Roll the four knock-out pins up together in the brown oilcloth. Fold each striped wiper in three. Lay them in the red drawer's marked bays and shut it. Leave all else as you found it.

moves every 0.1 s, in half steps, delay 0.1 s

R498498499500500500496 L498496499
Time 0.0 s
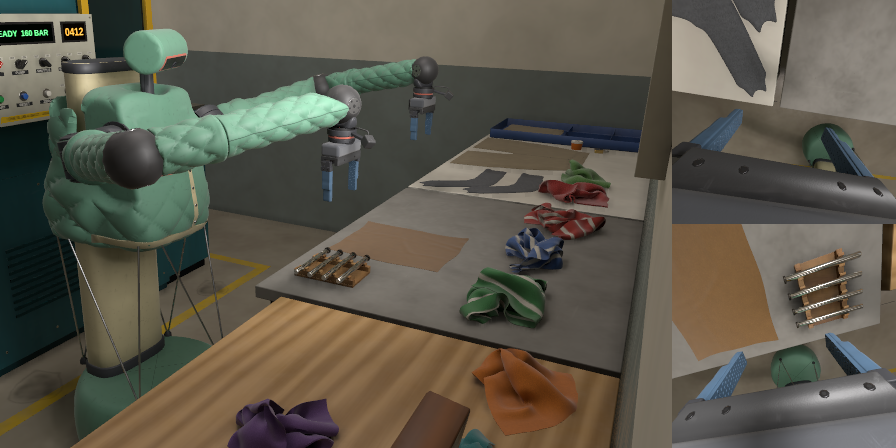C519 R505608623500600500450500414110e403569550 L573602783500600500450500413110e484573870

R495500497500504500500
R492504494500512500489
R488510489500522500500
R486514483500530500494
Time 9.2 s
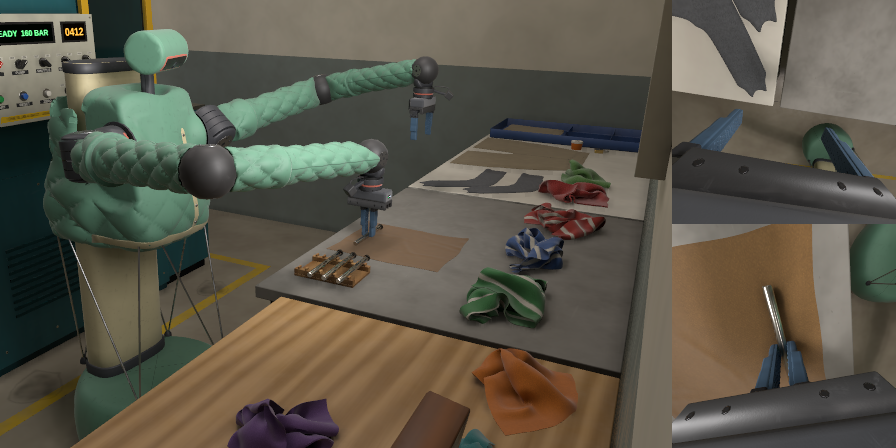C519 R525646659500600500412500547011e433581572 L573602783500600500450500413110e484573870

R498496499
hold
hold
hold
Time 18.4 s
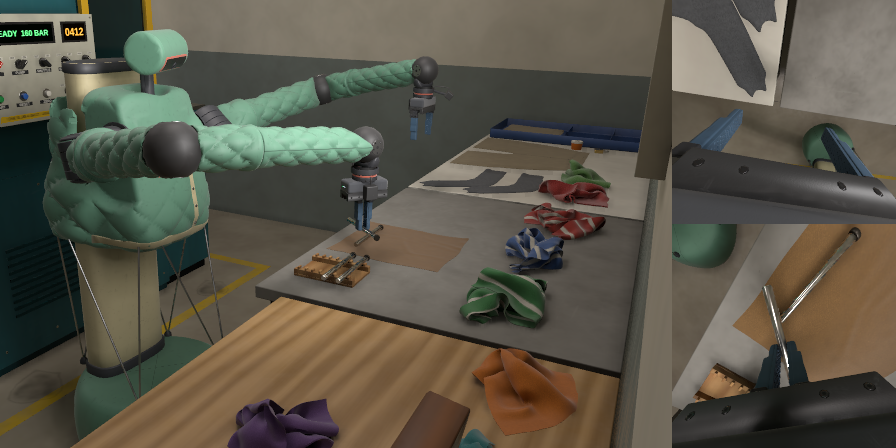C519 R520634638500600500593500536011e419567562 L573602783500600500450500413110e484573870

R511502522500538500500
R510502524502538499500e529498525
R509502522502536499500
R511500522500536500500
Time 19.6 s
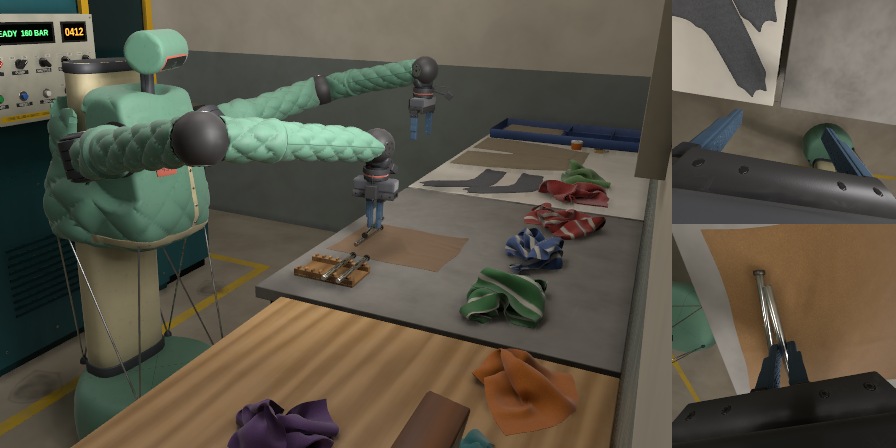C519 R528638652500600500591500460011e430564573 L573602783500600500450500413110e484573870

R504528511500516500500
R500534506
R498530501
R498520501
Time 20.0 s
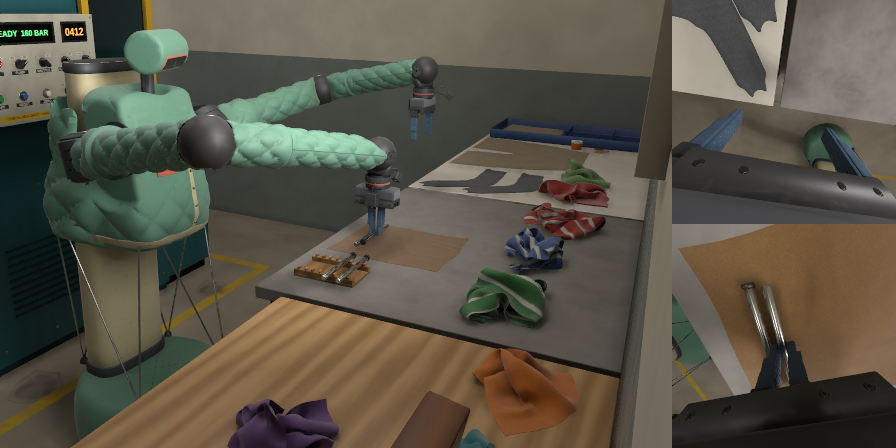C519 R529645654499600500588500453011e432566575 L573602783500600500450500413110e484573870

hold
hold
R498498499
R498498499
R498498499500500500510
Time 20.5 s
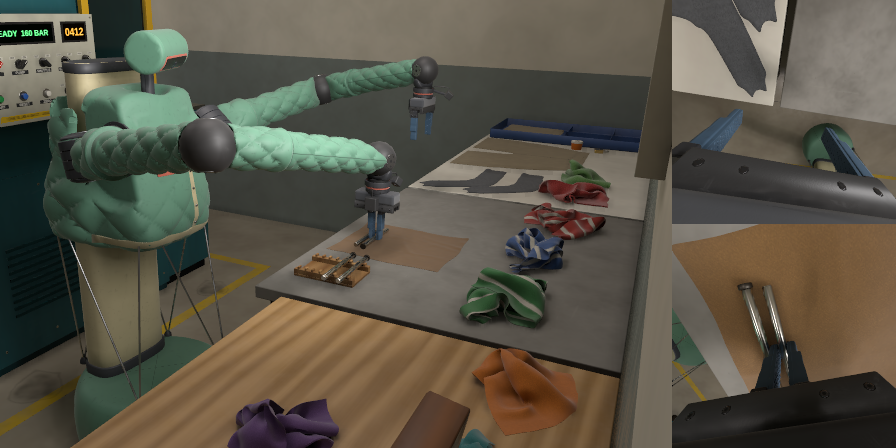C519 R529647654500600500588500453011e433568575 L573602784500600500450500413110e484573870

R498498499502500499504
hold
hold
hold
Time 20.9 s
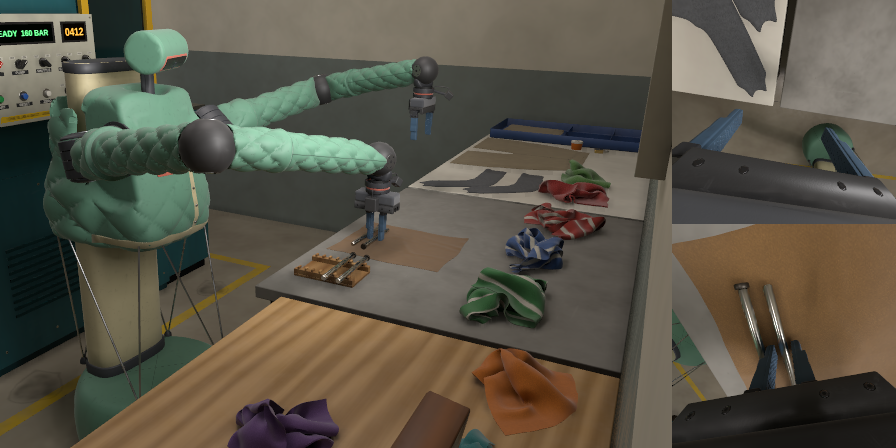C519 R529647654500600500588501453015e433568574 L573602783500600500450500413110e484573870

hold
hold
hold
R498478501
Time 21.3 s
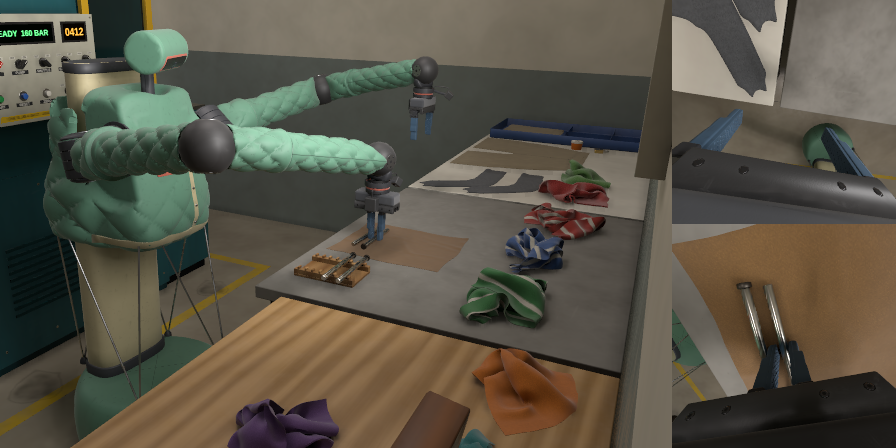C519 R529647654500600500588501453015e433568574 L573602783500600500450500413110e484573870

R498456499
R492434488
R485432471499500498503
R475452445e470480476
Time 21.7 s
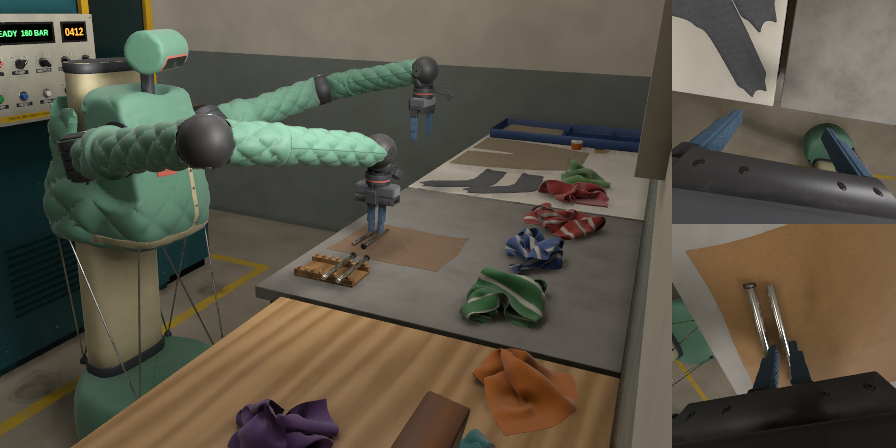C519 R529638652500600500588500453015e429563572 L573602783500600500450500413110e484573870

R467480426500500500504
R465494414
R465496414501498502500
R464496417
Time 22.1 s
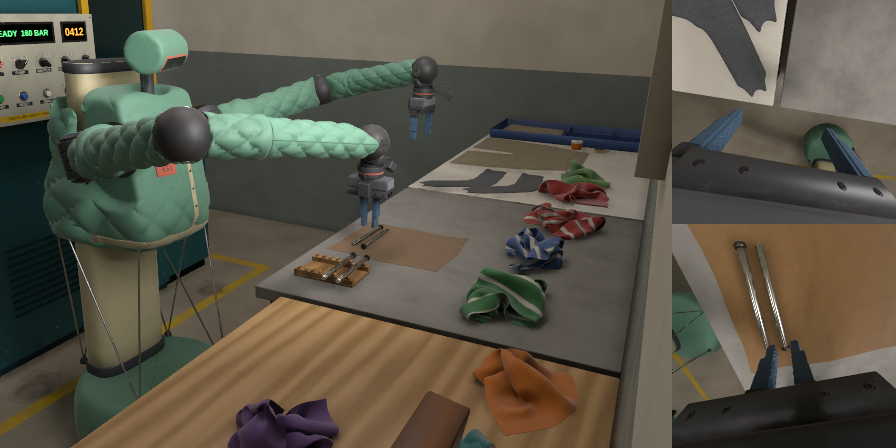C519 R522634637500600500589500453019e418562563 L573602783500600500450500413110e484573870

R464496417500498500503
R464496417
R464494417
R466494416
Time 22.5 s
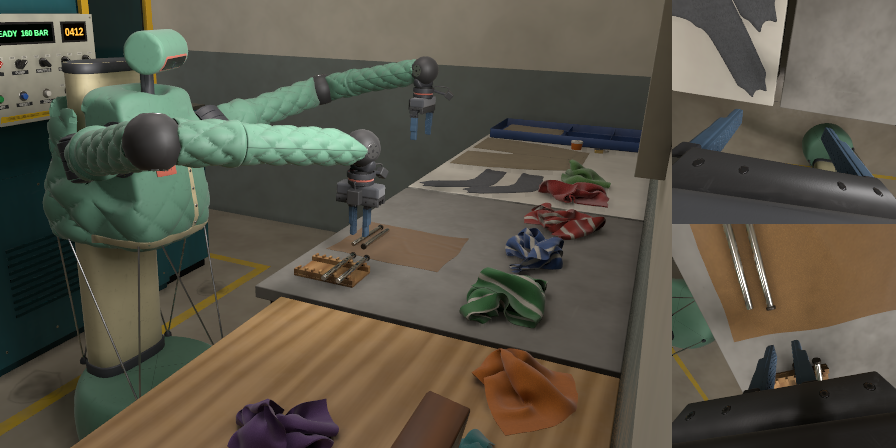C519 R515633620500600501589500455022e406563553 L573602784500600500450500413110e484573870

R465496414498500501503e453506470
R464496417e454506472
R465498419500498500500e454510472
R468518430
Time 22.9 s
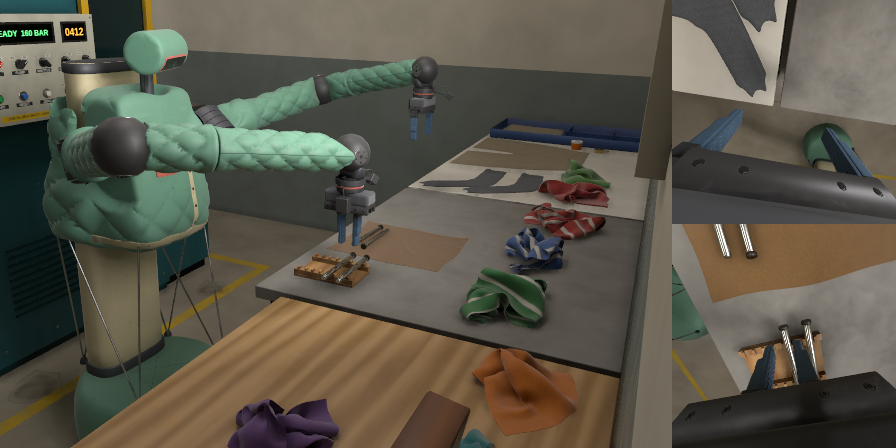C519 R508633603500600500589500455025e393564546 L573602783500600500450500413110e484573870

R475540445
R486546469
R495536489
R498520501
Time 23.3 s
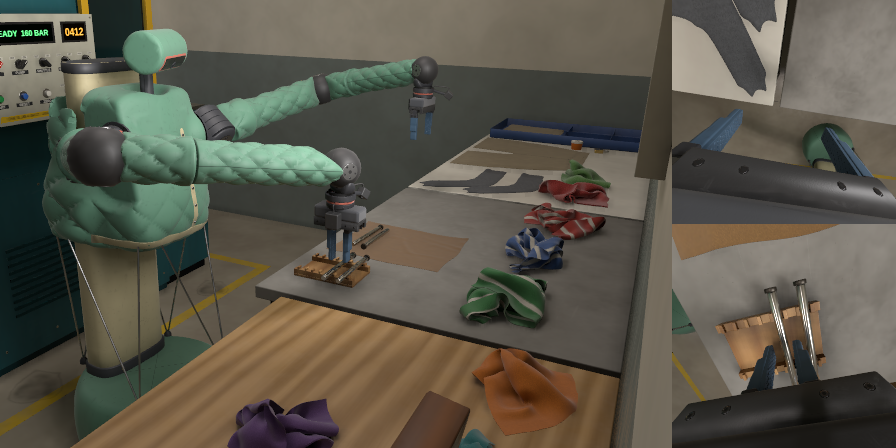C519 R504640593500600501590500456025e389568543 L573602783500600500450500413110e484573870

hold
hold
hold
R498496499500500500494
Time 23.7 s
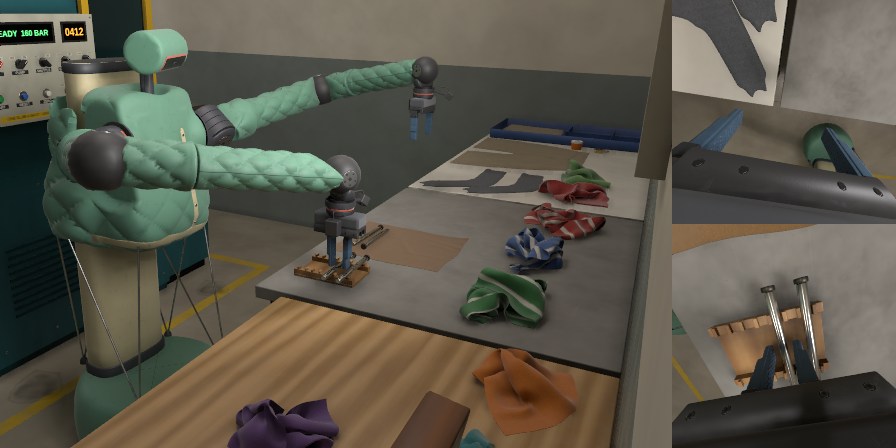C519 R504642594500600500590500456025e389569543 L573602784500600500450500413110e484573870

hold
hold
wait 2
R498498499
hold
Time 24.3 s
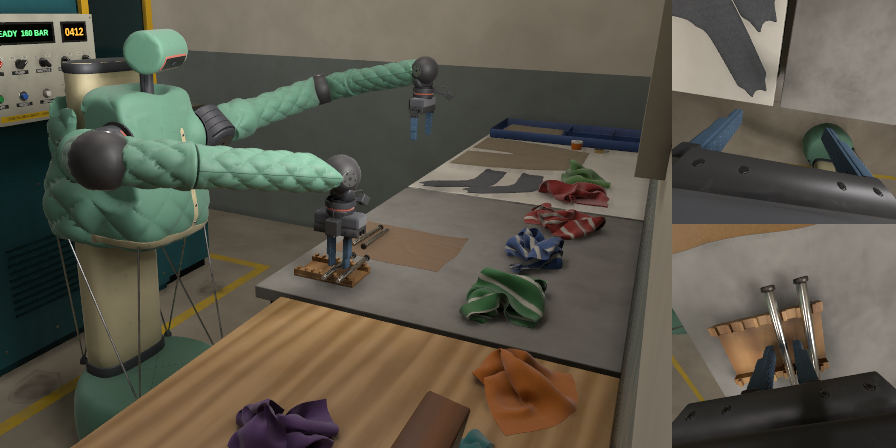C519 R504642594500600500590500456019e389569543 L573602783500600500450500413110e484573870

R498498499500500500494
hold
R498498501500500500496
hold
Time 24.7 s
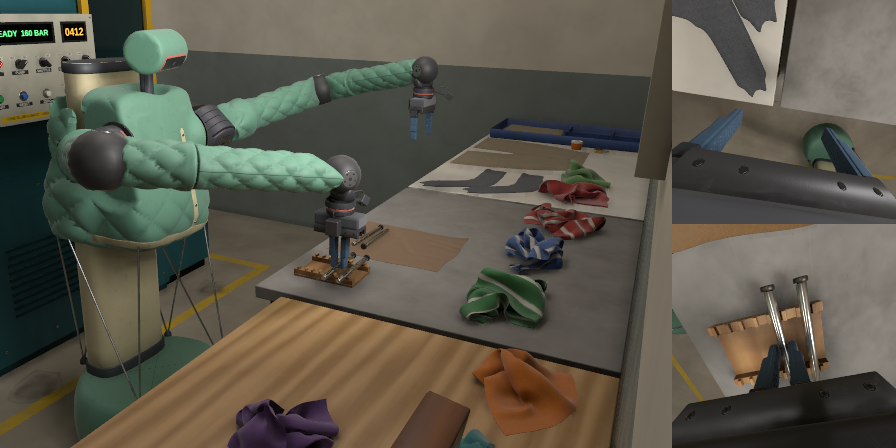C519 R505642593500600500590500456011e389569543 L573602783500600500450500413110e484573870

R498498501500500500496
hold
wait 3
R496478499
R499458502
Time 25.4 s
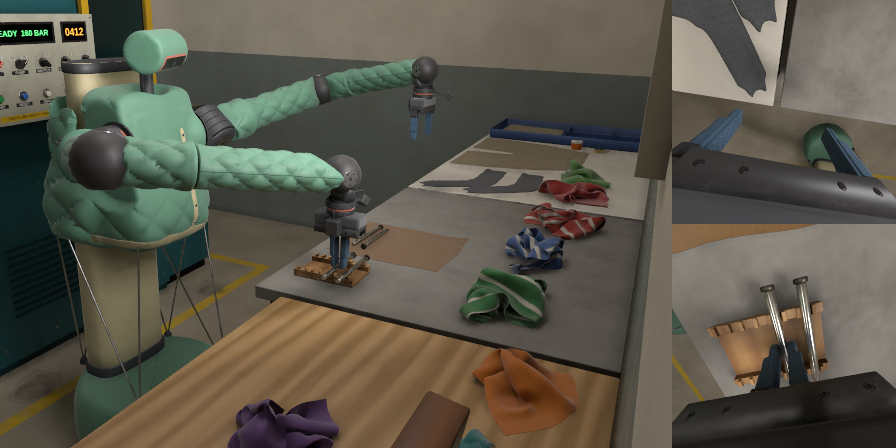C519 R505642594499600500590501456011e389569543 L573602783500600500450500413110e484573870

R509448522
R522454545
R533474565e563486535
R538492576500502500500e571490541
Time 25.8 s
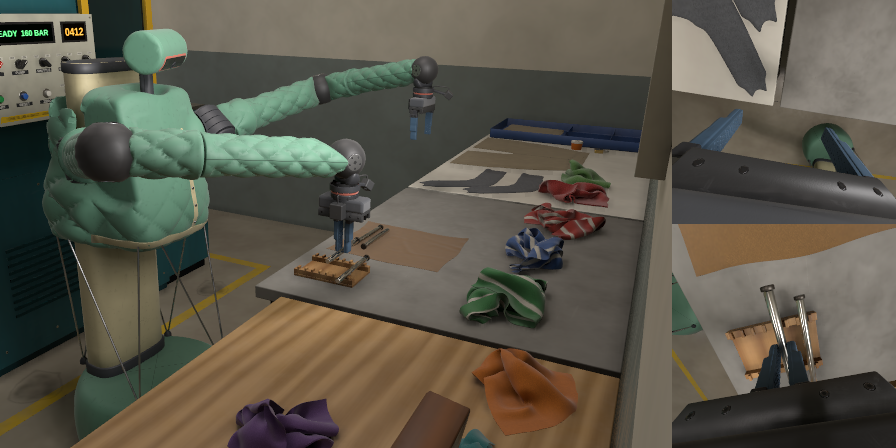C519 R509633602499600500590500456011e395564547 L573602784500600500450500413110e484573870

R539502578
R538500576
R537500579
R537502579
